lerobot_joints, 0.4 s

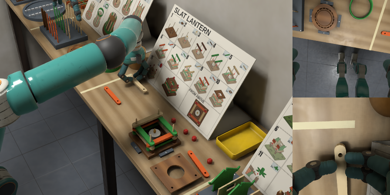R joints 125 40 -103 63 111 -73 51, 632 -92 14, 0 0 -100, 99 -11 0, 10, tips 0 -14 129, 12 13 131, -12 13 131. L joints 136 61 -75 91 -67 104 -27, 509 129 263, 0 0 -100, 0 -100 0, 126, tips 0 75 145, 12 -74 147, -12 -74 147. Torso joints 360. Base. Camera -110 -1078 953, 49 60 -64, 77 -63 0
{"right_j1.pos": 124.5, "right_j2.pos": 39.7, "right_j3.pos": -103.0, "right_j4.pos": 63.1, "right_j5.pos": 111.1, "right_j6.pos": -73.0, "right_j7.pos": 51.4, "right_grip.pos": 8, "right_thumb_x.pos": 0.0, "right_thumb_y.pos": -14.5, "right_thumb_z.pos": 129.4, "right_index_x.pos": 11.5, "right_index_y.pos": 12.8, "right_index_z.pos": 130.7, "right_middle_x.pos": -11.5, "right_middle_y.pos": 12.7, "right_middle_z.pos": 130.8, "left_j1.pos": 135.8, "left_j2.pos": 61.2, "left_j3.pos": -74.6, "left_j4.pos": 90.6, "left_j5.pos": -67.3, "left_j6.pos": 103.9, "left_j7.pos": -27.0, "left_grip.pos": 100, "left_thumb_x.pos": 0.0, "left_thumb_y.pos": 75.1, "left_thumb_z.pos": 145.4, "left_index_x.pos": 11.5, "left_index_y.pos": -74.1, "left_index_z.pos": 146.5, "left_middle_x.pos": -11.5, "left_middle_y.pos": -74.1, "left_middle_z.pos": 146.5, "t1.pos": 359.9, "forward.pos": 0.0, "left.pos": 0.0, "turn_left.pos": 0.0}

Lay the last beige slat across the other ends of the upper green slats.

{"right_j1.pos": 128.9, "right_j2.pos": 54.7, "right_j3.pos": -102.8, "right_j4.pos": 80.6, "right_j5.pos": 109.7, "right_j6.pos": -74.4, "right_j7.pos": 35.6, "right_grip.pos": 0, "right_thumb_x.pos": 0.0, "right_thumb_y.pos": -10.6, "right_thumb_z.pos": 127.0, "right_index_x.pos": 11.5, "right_index_y.pos": 10.7, "right_index_z.pos": 129.7, "right_middle_x.pos": -11.5, "right_middle_y.pos": 10.7, "right_middle_z.pos": 129.8, "left_j1.pos": 135.6, "left_j2.pos": 61.2, "left_j3.pos": -74.6, "left_j4.pos": 90.7, "left_j5.pos": -67.4, "left_j6.pos": 103.9, "left_j7.pos": -26.9, "left_grip.pos": 100, "left_thumb_x.pos": 0.0, "left_thumb_y.pos": 75.1, "left_thumb_z.pos": 145.4, "left_index_x.pos": 11.5, "left_index_y.pos": -74.1, "left_index_z.pos": 146.5, "left_middle_x.pos": -11.5, "left_middle_y.pos": -74.1, "left_middle_z.pos": 146.5, "t1.pos": 360.6, "forward.pos": 0.0, "left.pos": 0.0, "turn_left.pos": 0.0}
